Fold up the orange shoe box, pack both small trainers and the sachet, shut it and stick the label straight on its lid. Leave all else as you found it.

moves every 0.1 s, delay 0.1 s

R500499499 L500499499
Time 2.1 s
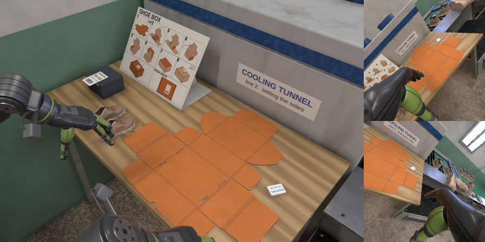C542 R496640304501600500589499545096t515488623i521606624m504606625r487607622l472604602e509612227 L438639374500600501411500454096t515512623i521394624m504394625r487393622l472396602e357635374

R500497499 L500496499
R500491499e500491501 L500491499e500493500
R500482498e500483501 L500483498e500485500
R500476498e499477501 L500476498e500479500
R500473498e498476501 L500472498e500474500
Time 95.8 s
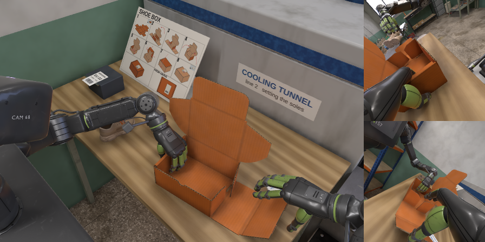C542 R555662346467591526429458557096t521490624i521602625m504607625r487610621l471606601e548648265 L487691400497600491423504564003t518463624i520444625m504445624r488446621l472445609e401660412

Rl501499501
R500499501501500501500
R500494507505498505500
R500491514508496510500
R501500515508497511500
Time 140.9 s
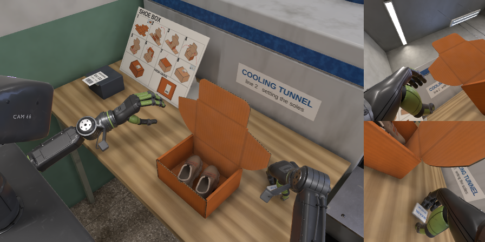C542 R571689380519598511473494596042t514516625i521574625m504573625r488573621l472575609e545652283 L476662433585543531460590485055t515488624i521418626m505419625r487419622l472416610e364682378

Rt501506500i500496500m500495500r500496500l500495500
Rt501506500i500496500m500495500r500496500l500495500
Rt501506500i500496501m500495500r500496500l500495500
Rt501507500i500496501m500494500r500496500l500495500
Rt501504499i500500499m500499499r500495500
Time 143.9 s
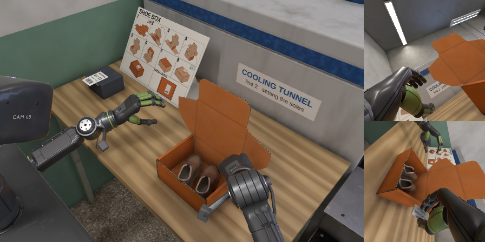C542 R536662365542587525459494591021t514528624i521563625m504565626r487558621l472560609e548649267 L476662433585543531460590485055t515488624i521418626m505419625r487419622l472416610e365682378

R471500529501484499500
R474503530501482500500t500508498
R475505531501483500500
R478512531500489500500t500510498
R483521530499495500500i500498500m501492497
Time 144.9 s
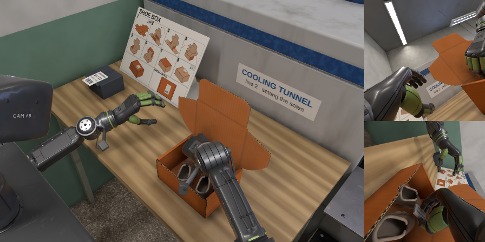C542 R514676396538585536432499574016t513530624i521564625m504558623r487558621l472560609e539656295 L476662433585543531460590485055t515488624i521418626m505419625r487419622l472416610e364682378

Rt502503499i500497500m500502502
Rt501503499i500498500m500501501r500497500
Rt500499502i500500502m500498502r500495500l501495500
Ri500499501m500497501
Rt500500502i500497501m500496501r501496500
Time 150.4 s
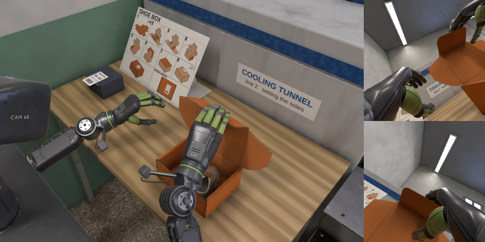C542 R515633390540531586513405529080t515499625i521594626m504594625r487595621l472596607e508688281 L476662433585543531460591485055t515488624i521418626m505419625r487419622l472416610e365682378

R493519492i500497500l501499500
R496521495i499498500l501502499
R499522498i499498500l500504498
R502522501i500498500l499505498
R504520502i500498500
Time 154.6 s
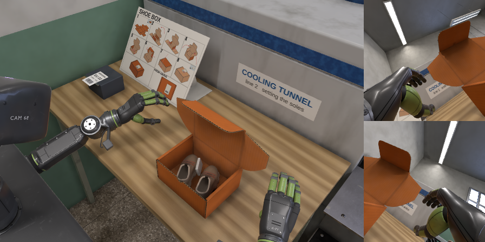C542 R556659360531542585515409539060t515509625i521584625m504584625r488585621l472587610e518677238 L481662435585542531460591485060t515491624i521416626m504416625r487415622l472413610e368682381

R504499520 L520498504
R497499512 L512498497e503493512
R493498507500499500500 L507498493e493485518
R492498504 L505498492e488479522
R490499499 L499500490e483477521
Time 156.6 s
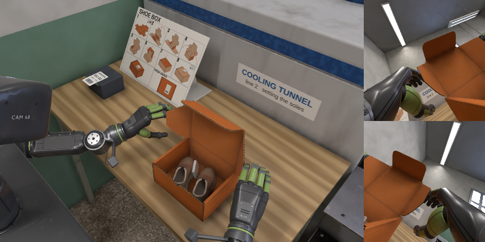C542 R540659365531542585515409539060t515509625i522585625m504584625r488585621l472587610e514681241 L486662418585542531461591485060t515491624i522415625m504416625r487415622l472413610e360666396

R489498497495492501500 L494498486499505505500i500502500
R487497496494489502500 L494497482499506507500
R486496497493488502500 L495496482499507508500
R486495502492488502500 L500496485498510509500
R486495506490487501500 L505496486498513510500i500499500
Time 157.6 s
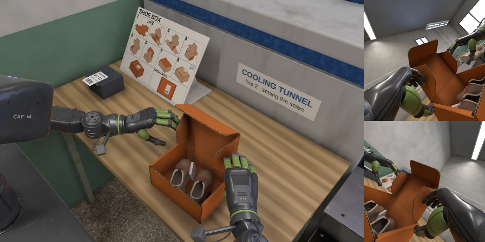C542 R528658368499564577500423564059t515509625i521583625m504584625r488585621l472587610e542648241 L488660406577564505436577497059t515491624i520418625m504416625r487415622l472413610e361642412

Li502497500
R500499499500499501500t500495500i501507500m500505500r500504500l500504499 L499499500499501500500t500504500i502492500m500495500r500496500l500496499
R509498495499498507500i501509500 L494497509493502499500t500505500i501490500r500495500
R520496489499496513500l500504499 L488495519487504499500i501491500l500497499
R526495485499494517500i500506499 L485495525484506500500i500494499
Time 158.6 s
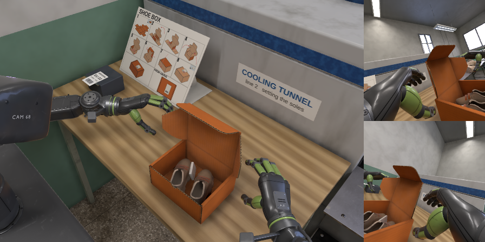C542 R541655361467560573519429567071t515504625i521592625m504589625r488590621l472592608e546633237 L481657418575560472434571477071t515496624i521408625m504411625r487410622l472409608e357647407

R509490510498494518500i500499500 L510489510483505500500i500501500e521512505
R509490511498495517500 L511489510483505500500e522513504
R508490513499495517500 L512489509483506500500e524512504
R506490515499495518500 L514489507482506500500e526512504
R504490517499495518500 L517490505482505500500e527509505
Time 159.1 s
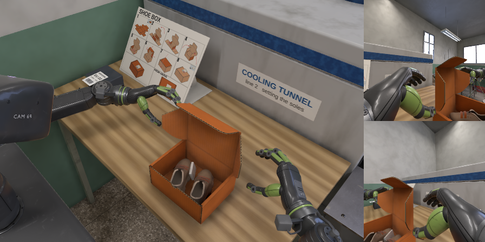C542 R546650367442547567534439572070t515504625i521589625m504589625r488590621l472592608e550630247 L486652423570547446430561462070t515496624i521411626m504411625r487410622l472409608e369654410

R502490519499495517500 L518490503483505501500e528506506
R502490520499495517500 L519489503483506501500e529507504
R502491518499495517500 L518490503483505500500e530509501
R501494511499497511500 L512493502489503500500e520506500
R499496504
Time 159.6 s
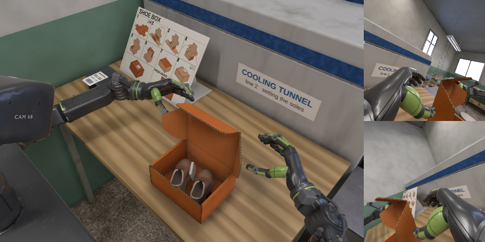C542 R547644377423526559544454577070t515504625i521589625m504589625r488590621l472592608e553631261 L496646425563526427425546452070t515496624i521411626m504411625r487410622l472409608e384658412

L499499498
hold
R500499499500500500500
hold
R496499499 L499500496
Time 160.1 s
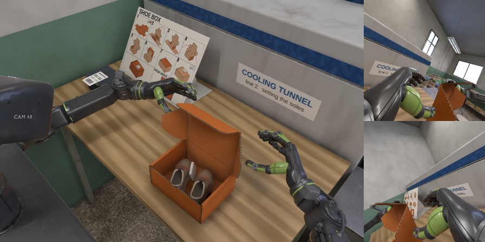C542 R547643378422524558545456578070t515504625i521589625m504589625r488590621l472592608e553631262 L497645425563524426425544451070t515496624i521411626m504411625r487410622l472409608e386659412

R487499498500499500500 L497499487500499500500
R480499497 L495499480
R478498497500499500500 L495498478500499500500
R479498500 L499498478
R480499505 L506499479
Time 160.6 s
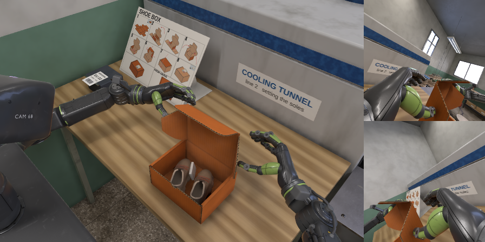C542 R540643377421523557544456579070t515504625i521589625m504589625r488590621l472592608e552631260 L496645418564524427425544450070t515496624i521411626m504411625r487410622l472409608e381660411

R480500507501499498500 L508500481501500499500
R481500505503498495500 L506500483505501497500t501500500
R483501499505496492500 L501501483509503495500
R484502493508495489500 L495502483512505494500
R484504490509494487500 L491504484514506492500e501508494
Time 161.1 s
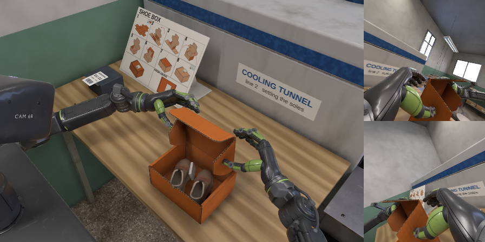C542 R531644379421527555538451578070t515504625i521589625m504589625r488590621l472592608e552633261 L499646409563527427426550455070t515496624i521411626m504411625r487410622l472409608e382662409

R485505489510494486500 L490505484515506491500
R487506489510494486500 L490506485515507491500
R487508489510493486500 L491508486514507491500
R487509489511493487500 L491509486514506491500
R487510489511493487500 L491510486514506490500
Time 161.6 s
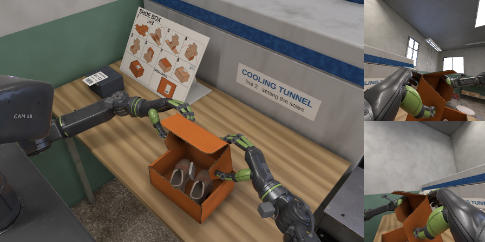C542 R524647374423536552517432572070t515504625i521590625m504589625r488590621l472592608e551636260 L494649402559536428431568477070t515495624i521410625m504411625r487410622l472409608e382667405

R488511490511494487500 L491510488514507490500
R490511490512494488500t500500499 L491512489513507489500i500501500
R491512490512493488500 L491513490513506489500
R491513490512493488500i501498500 L491514490513506489500e503506495
R492511493510495490500 L493511492511505491500
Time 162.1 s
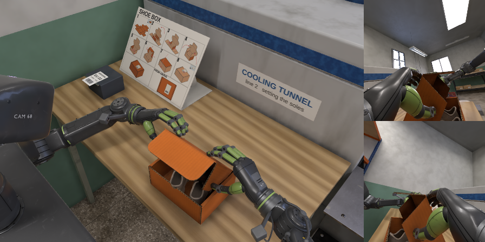C542 R518655368427544552488417554072t515503624i521590625m504589625r488590621l472592608e550641260 L489657395559544432446584507071t515496624i521410625m504411625r487410622l472409608e384673400

R495505496505497495500 L496505496i500502500
Rt500502501 L498500499502501499500t500499500
Ri500498501
Lt499499500i500502500
hold
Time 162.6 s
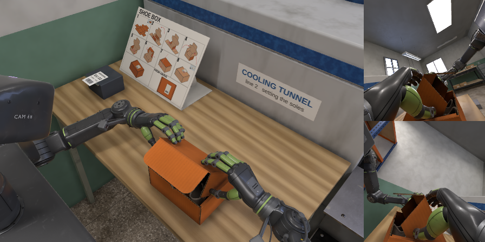C542 R517658367428546552478414545071t515503624i521590625m504589625r488590621l472592608e550643261 L487660393559546434453586518071t515497624i521410625m504411625r487410622l472409608e384674400

R499502499503500498500t500503500 L498500499501500497500t499508500i500492500m500491500r500491500l500493497
R500506498507500493500 L496501500503499492500t500510500i501490500
R500508497508500492500i500498500 L495502500506499488500t500509500i500492500
R500505498505500495500 L494503500507499486500t499508499i500498500
L494504499507500486500t498510498
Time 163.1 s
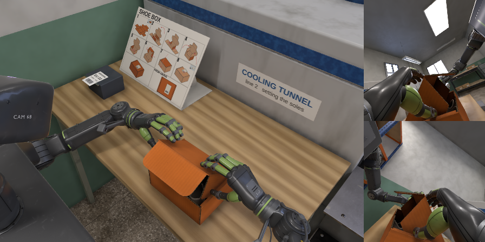C542 R517659366431547556472412539069t516506624i521592626m504589625r488590621l472592608e549644261 L486660393564543436462590522083t517500626i521401625m504403625r487402622l472402606e385676397

Rt499498500i500494500 L494503499506500486500t496511497i500501500
Rt498498500 L494502498506500486500t495514496
Rt498497500i500494500 L495502497507500486500t494515496
Ri501494500 L495502496508501486500t494516495
Rt497496500i501494500 L495504496510501487500t493516495e503503496
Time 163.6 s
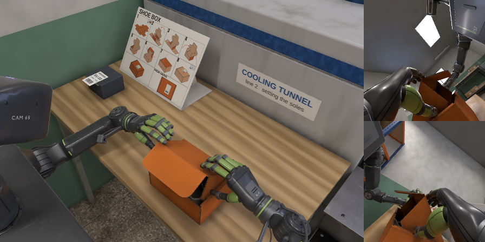C542 R517660366432547556470412537068t516507624i521591625m504589625r488590621l472592608e549644261 L483659392574532441486593533083t518499626i521402625m504402625r487401622l472402605e386681392

Rt497496500i501494500 L495506496512500487500t494516495e502502497
Rt497495500 L495506495513500486500t495516495e503503497
L495506495513501486500t497517495
Rt497495499 L495507495513501487500t498517495
Rt496494499 L497507495514499489500t500516496
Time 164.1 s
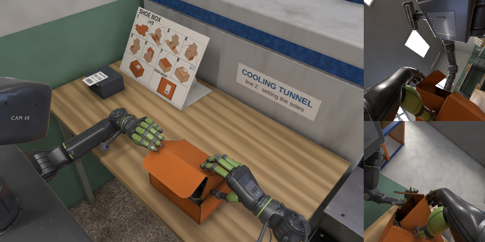C542 R517660366432547556470412537067t516507625i521589625m504589625r488590621l472592608e549644261 L480660390580525445507586550085t512502624i521402625m504402625r487401622l472402605e388682390

L498507494515497491500t503515496
Rt496493499 L499507493516495494500t505514497
L501507494516493496500t506512497
Rt496492499 L502507494515491498500t507510497
Ri500497501 L504507494514489501500t509508497
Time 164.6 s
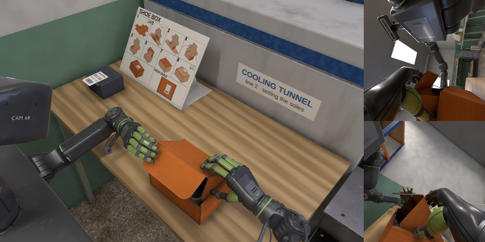C542 R517660366432547556470412537067t516506625i521587625m504589625r488590621l472592608e549644261 L479663387587526458517565574091t509508623i521401625m504402625r487401622l472402605e385683388

Rt496492499i500498501 L505506494513487503500t510507498e480498496
Rt496491499 L505506494512486504500t510506498
Ri499499500 L505507495511486504500t510506499i500502500
L505507495511485503500t511505499
Rt496491499 L506507496510485504500t512505499
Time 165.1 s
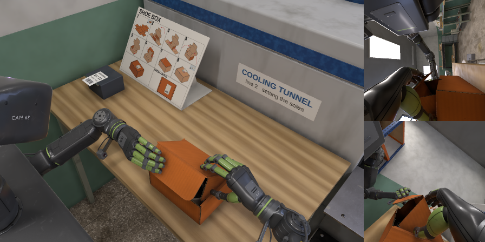C542 R517659366432547556470412537067t515506625i521587626m504589625r488590621l472592608e549644261 L482665384592535486497544590092t511509622i521401625m504402625r487401622l472402605e377683386

Rt496490499i500501500 L507506497508484505500t512504499
L508506497507484506500i500501501
Rt496490498 L508506497507484506500t511502500
R499503502498500497500t496489498i500501499 L507505499506486504500
R497504503495500491500 L504504499505492500500t508498501i500499500
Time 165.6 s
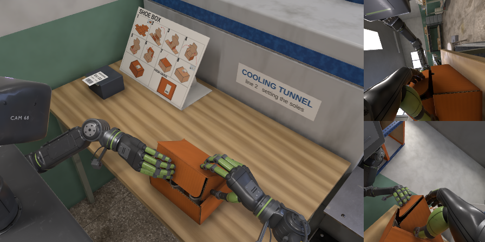C542 R517659366432547556470412537068t515506625i520588626m504589625r488590621l472592608e549644261 L485668384589542518469526591096t516513621i521402626m504401625r487400621l472402605e371682384

R495504504493499487500i501501500 L502505499505496497500t506497501m501501501
R494505504491499485500 L501505500505498496500t505496501r500502501
R494505504491499484500 L501505500505499495500t505496501r500503501
R494506504491499483500t496489498 L501504500505499495500t505496501
R494507504490499484500t499497500i501496501m500499500r500494500l500494501 L501503499503498496500t505495501m499502500
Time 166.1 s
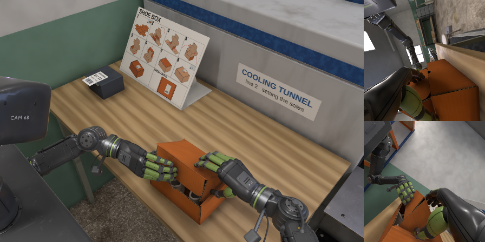C542 R514660367443567548452426547071t515505624i520592625m504589625r488590621l472592608e552635262 L486669384589535530463517591094t517511622i521402626m505401626r488400622l472402605e368683381

R495507504488499484500t500505501i501494501m500498501 L502502500t505495501r499503500
R496507503490499487500m500498500r500496500 Lt504494501
R497506502494500493500 Lt505493501r498504500
Rt500504500 Lt505493501m498503500r497504501
Lt505493501r497505501
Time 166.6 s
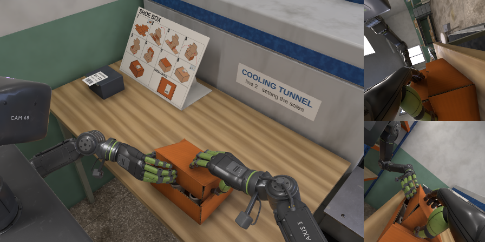C542 R513662368459583537438445556069t515507625i520594625m504587625r488585621l472586609e554624266 L485670384590530532463514592092t515508623i521402626m505401625r489399621l472402605e367683379

Lt505493501r497505501
Rt500502500i500494501 L501498501497501499500t506492501r496506501
Rt500501500m500501500 L498493500495504500500t506491502
R498505501t500499500i500495500 L496489500493506501500
L494487500492507501500
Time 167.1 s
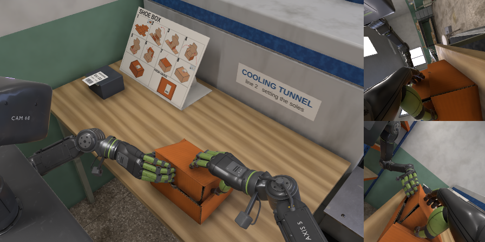C542 R513662368460584537438445557068t515508625i520594625m504587625r488585621l472586609e554624266 L485668383591532527467516593087t517503624i521402626m504402625r486403621l472402605e367682380

R499504500497500496500t500497500i500496500 L488488504491507502500t501495501r500502501
R500501496492500491500t500497500 L475488512488507504500t498496501m500499500r501498500l501502501
R500499494489500487500 L465488520486507506500t497501500m501498500r502497500
R499499494488500486500 L461487522485507507500t496505499l500499500
R498500495487500487500i501495501m500502501r500505500l500505499 L461487522484507507500t497506499r501498500
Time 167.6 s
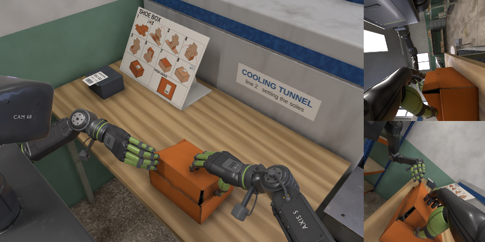C542 R514663367469591528433458561070t515506625i520593625m504588625r488585621l472586609e554617268 L475663387591540510476532592082t518499625i521401626m503403625r486403622l473403606e361676386

R497502495487499487500m500502500 L462488521485507507500
R498502497492499491500i501494501m500501500r500504500 L475492514490505505500
R499501498497500496500
L500499499
Ri500496500
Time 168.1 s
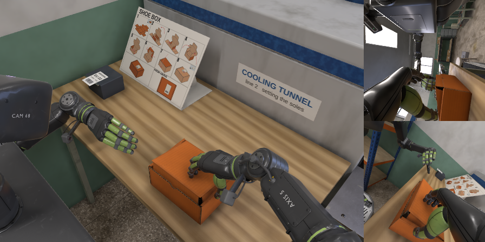C542 R513664365486598512427481566070t515505625i521590625m504589625r488589621l472591608e553605274 L460659395587548492481548585088t515505624i521401626m504402625r487401622l472402606e355670388

hold
R500499499
R499499499499500499500 L497498500499500500500
R499500498499500498500 L494498501498501501500
R498502498496499494500 L494498502498501502500
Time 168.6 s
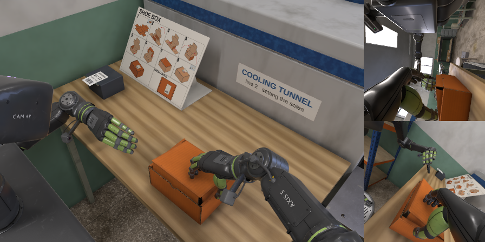C542 R514664365486598512427482566069t515505625i521588625m504589625r488590621l472591608e553604274 L460658395587549492481549585088t515505624i521401626m504402625r487401622l472402606e355670388

R497505498491499490500
R496505500488500487500
R496506501488500486500i501498500
R497504500491500490500i501499500
R499502499496500495500
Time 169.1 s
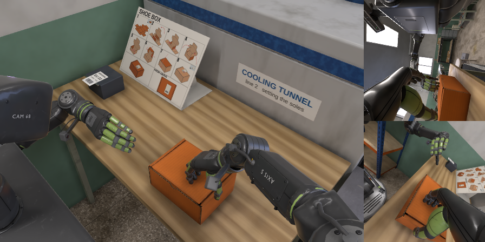C542 R513667364506600495426508567068t515505625i521587625m504589625r488590621l472591608e549594284 L458658396586550490481550584088t515505624i521401626m504402625r487401622l472402606e354669388

Ri500502500
Ri499502500
Ri499502500
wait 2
Lt499501500i499499500m500508499r500502500
R500500498 Lt499503499i497496499m500532490r500521497l501509503
